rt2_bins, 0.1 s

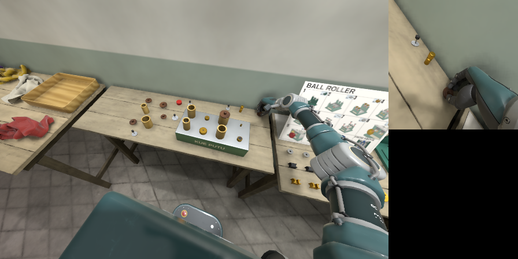R 765 -161 31, 9 1 -100, 85 52 8, 15, tips 15 32 124, 24 60 126, 7 62 125, -10 40 66, -21 39 60. Base. Camera 122 23 618, 53 21 -82, 36 -93 0

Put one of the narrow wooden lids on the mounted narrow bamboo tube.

0 128 128 127 128 128 128 239 128 129 128 128 127 128 128 127 128 128 128 128 128 128 128 128 128 128
